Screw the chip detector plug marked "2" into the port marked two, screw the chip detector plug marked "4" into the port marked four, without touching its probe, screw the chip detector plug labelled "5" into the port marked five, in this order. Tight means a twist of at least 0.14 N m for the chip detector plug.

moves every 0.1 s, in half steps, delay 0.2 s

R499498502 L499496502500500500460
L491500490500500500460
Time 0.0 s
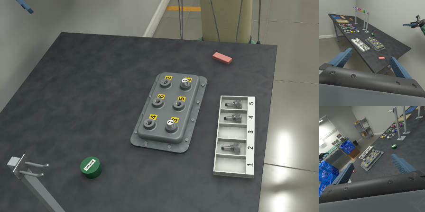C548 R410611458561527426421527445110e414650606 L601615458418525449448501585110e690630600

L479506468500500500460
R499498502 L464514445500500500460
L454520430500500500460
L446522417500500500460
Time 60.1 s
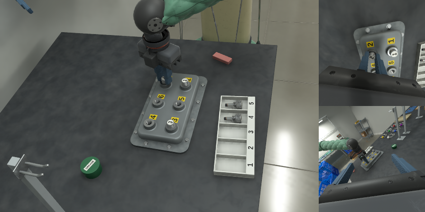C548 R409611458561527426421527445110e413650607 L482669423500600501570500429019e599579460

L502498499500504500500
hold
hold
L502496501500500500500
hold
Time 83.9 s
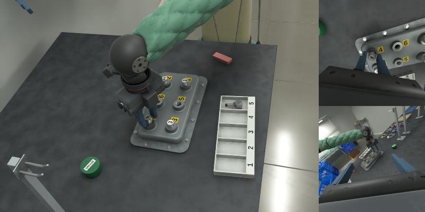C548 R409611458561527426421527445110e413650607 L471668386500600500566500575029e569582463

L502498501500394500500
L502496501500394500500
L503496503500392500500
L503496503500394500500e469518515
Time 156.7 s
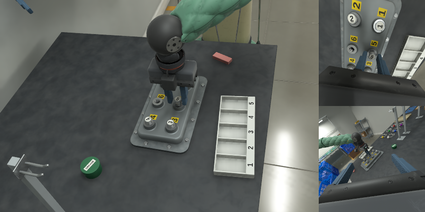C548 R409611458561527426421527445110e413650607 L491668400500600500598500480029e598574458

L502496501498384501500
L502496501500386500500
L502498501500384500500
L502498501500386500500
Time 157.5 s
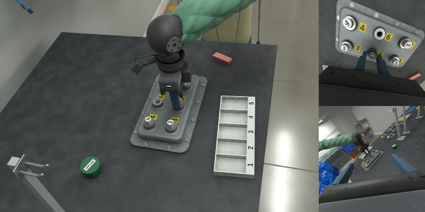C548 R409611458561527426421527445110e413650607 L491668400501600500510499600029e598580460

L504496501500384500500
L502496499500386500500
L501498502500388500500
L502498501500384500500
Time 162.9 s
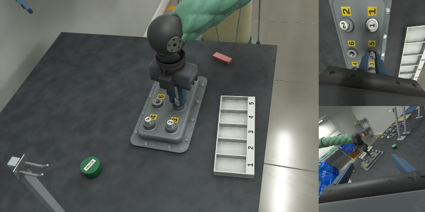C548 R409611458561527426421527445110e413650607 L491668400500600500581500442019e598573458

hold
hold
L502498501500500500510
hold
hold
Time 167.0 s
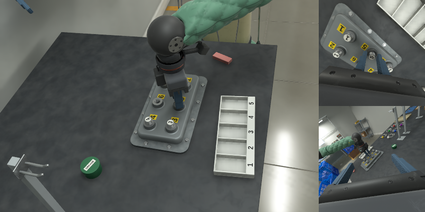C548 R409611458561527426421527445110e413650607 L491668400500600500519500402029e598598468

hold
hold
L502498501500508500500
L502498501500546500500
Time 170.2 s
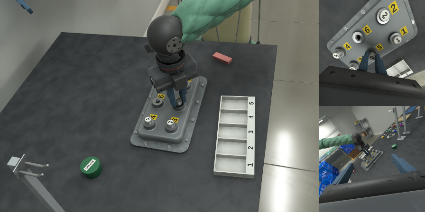C548 R409611458561527426421527445110e413650607 L491669400500600500595500531019e598576459

L503498503500614500500
L503498503500616500500
L503498503502606499500
L503498503502568499500
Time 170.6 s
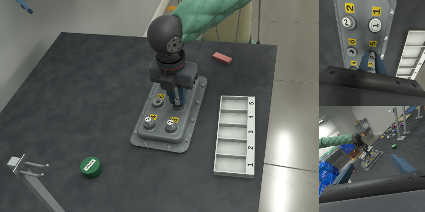C548 R409611458561527426421527445110e413650607 L491669400500600499587500450019e598574458

L503498503500526500500
hold
hold
L502496501500500500500
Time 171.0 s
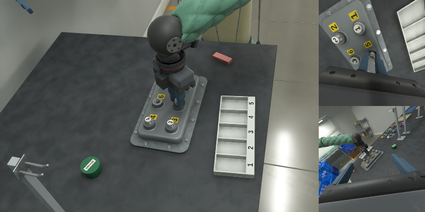C548 R409611458561527426421527445110e413650607 L491669400500600499559500419019e598572457

hold
hold
hold
L502496501500500500510
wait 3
L502498501500496500500
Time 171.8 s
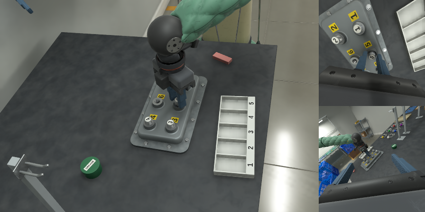C548 R409611458561527426421527445110e413650607 L491669400500600500558500419029e598572457

L503498503500462500500
L503498503500420500500
L504498501500394500500
L504498501500388500500
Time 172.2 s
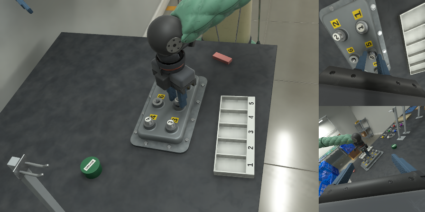C548 R409611458561527426421527445110e413650607 L491669400500600500572500431029e598573458

L502498501501384502500
L501496502500382500500
L502498501500384500500
L501496502498384501500
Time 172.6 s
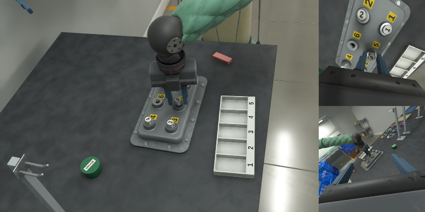C548 R409611458561527426421527445110e413650607 L491669400500600500600500505029e598575458

L502498501498386501500
L502496501500384500500
L503496503500384500500
L503498503500384500500
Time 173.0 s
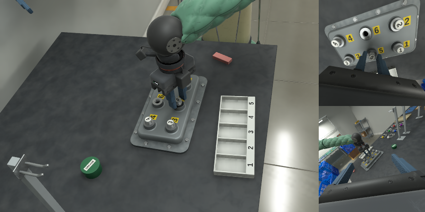C548 R409611458561527426421527445110e413650607 L491669400500600500564500577029e598578459

L502496501498386501500
L502498501500384500500
L502498501500384500500
L502498501500386500500
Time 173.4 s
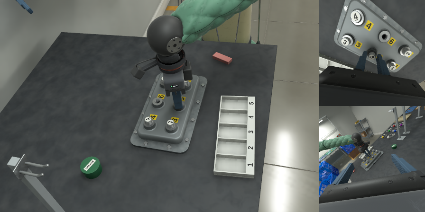C548 R409611458561527426421527445110e413650607 L491669400500600500485500599029e599581460

L502496501498386501500
L502498501500384500500
L502498501500384500500
L502496501500386500500
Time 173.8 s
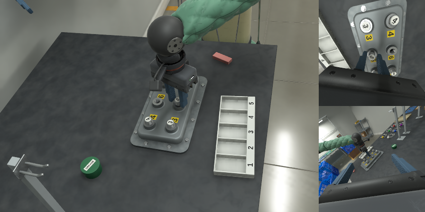C548 R409611458561527426421527445110e413650607 L491669400500600500417500555029e599584461

L501496502500386500500
L502498501500386500500
L502496501500386500500
L502498501499384498500
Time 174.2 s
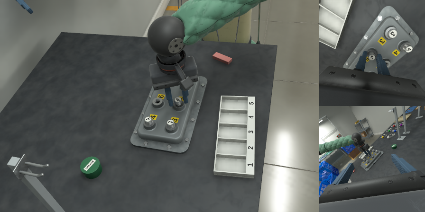C548 R409611458561527426421527445110e413650607 L491669400500600501403500476029e599589463

L503498503499386498500
L502496501500384500500
L504496501498384501500
L502498501500386500500
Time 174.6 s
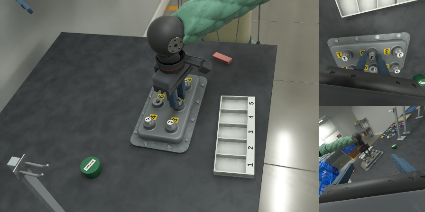C548 R409611458561527426421527445110e413650607 L491669400500600500452500412029e599593465

L502498501500418500500
L502498501500462500500
hold
hold
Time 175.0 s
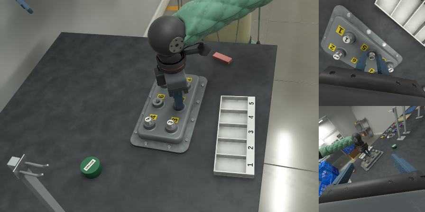C548 R409611458561527426421527445110e413650607 L491669400500600500518500402029e598598468

L502496501500502500471
hold
hold
hold
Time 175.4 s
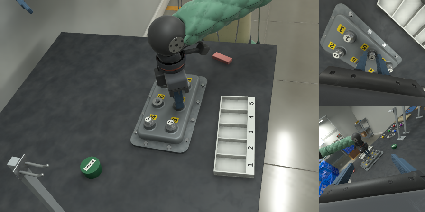C548 R409611458561527426421527445110e413650607 L491669400500600500519500402019e598598468

hold
L502498501500532500500
L502498501500578500500
L502498501500606500500
L502498501500614500500
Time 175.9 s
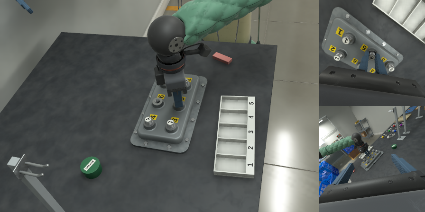C548 R409611458561527426421527445110e413650607 L491669400500600500503500400019e598597467

L502498501500616500500
L502498501500616500500
L502498501500616500500
L502498501500612500500
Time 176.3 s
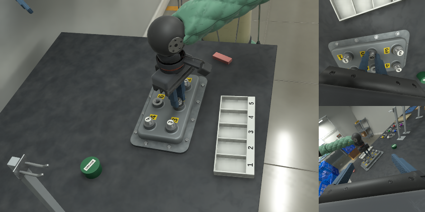C548 R409611458561527426421527445110e413650607 L491669400500600500428500430019e599592465

L503498503500594500500
L503498503500564500500
L503498503500544500500
L503498503500538500500
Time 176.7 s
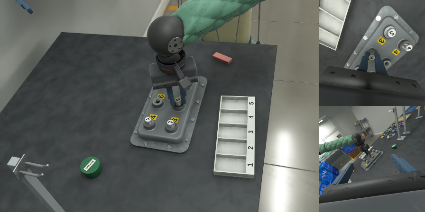C548 R409611458561527426421527445110e413650607 L491669400500600500400500495019e599588463

L503498503500538500500
L503498503500540500500
L503498503502560499500
L503498503502590499500
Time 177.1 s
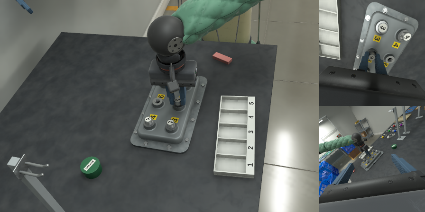C548 R409611458561527426421527445110e413650607 L491669400500600500403500524019e599587462

L503498503500608500500
L503498503500612500500
L503498503500614500500
L503498503500616500500
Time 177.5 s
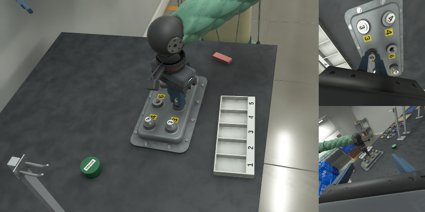C548 R409611458561527426421527445110e413650607 L491669400500600500437500578019e599584461

L504498501500616500500
L504498501500616500500
L504498501500614500500
L504498501500616500500
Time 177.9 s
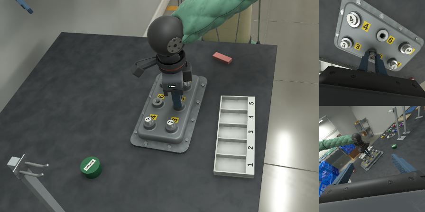C548 R409611458561527426421527445110e413650607 L491669400500600500515500599019e599580460

L504498501500614500500
L502498501500616500500
L502498501500616500500
L502498501500616500500
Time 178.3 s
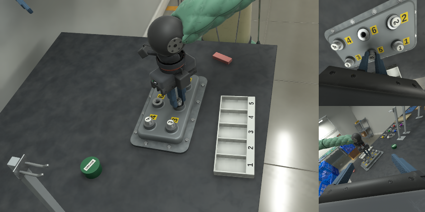C548 R409611458561527426421527445110e413650607 L491669400500600500584500555019e598577459

L502498501500616500500
L502498501500614500500
L502498501500614500500
L502498501500612500500
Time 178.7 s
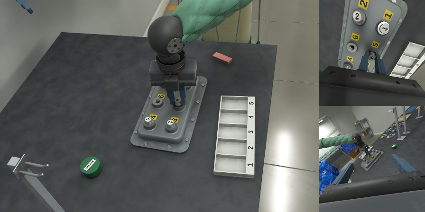C548 R409611458561527426421527445110e413650607 L491669400500600500597500474019e598575458

L502498501500580500500
L502498501500538500500
hold
hold
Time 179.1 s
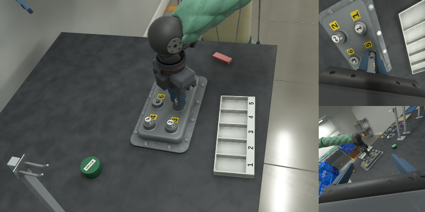C548 R409611458561527426421527445110e413650607 L491669400500600500560500420019e598573458

L502498501500500500510
hold
hold
hold
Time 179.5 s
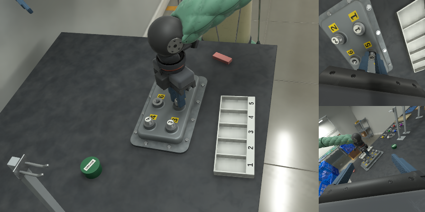C548 R409611458561527426421527445110e413650607 L491669400500600500559500419019e598573458

L502496501500498500500
L502496501498466501500
L502496501498422501500
L502496501500392500500
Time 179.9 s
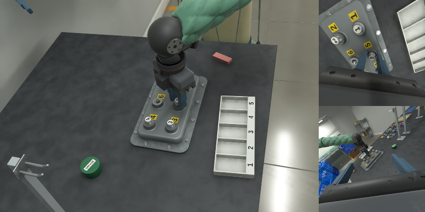C548 R409611458561527426421527445110e413650607 L491669400500600500561500421029e597573458

L502496501500384500500
L502498501500384500500
L502498501500384500500
L502498501500384500500
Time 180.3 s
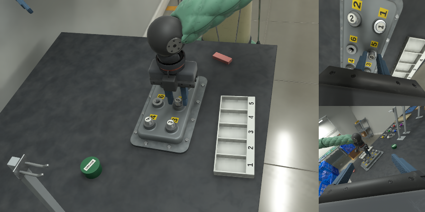C548 R409611458561527426421527445110e413650607 L491669400500600500599499483029e598574458

L502496501498384501500
L502496501498384501500
L503498503500384500500
L501498504501384502500
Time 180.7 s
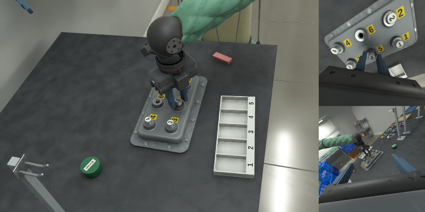C548 R409611458561527426421527445110e413650607 L491669400501600500579500562029e598577459

L502498501498384501500
L502496499498384501500
L502496501500384500500
L503498503500386500500
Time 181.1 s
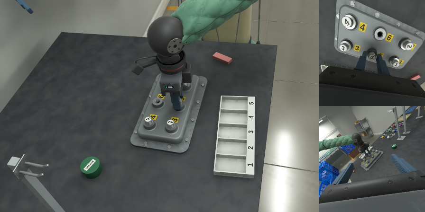C548 R409611458561527426421527445110e413650607 L491669400501600500506500600029e599580460

L502496501500386500500
L502496501500386500500
L502498501500386500500
L502498501498386501500
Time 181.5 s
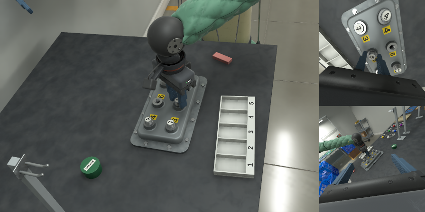C548 R409611458561527426421527445110e413650607 L491669400500600501430500571029e599584461

L502496501498386501500
L502496501500386500500
L501498502500386500500
L501498502500384500500
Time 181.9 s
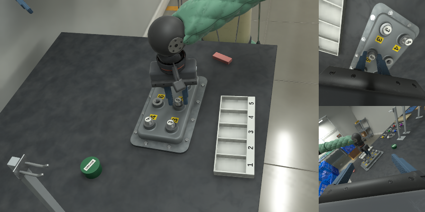C548 R409611458561527426421527445110e413650607 L491669400500600500400500497029e599588463

L503498503500386500500
L504498501500386500500
L502496499500388500500
L502498501500386500500
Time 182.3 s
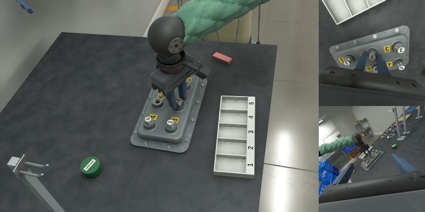C548 R409611458561527426421527445110e413650607 L491669400500600500436500423029e599592465

L502498501500386500500
L502496501500418500500
L503498503500462500500
L502496501500492500500
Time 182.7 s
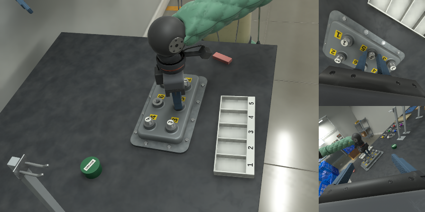C548 R409611458561527426421527445110e413650607 L491669400500600500511500401029e598597467

hold
L502496501500500500471
hold
hold
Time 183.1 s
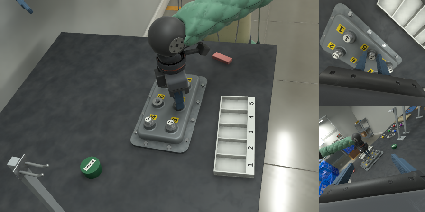C548 R409611458561527426421527445110e413650607 L491669400500600500519500402029e598598468

hold
L501496502500502500500
L501496502500532500500
L501498502500572500500
L502498501501598502500
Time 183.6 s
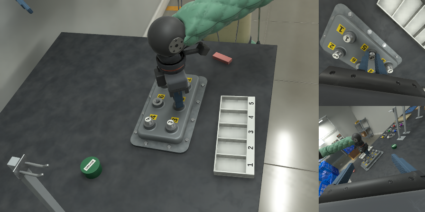C548 R409611458561527426421527445110e413650607 L491669400500600500516500401019e598598468

L502498501501606502500
L502498501500604500500
L503498503500608500500
L503498503500606500500
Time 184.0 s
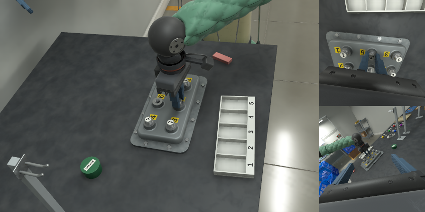C548 R409611458561527426421527445110e413650607 L491669400500600500449500414019e599594466

L503498503500606500500
L503498503500606500500
L503498503500606500500
L503498503500606500500
